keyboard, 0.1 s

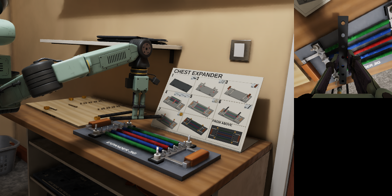R -28 250 995, -1 100 0, 38 1 -93, 23. Base. Camera 354, 1 19 98, 100 -5 0

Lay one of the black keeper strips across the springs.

> d15 s19 q3 x11
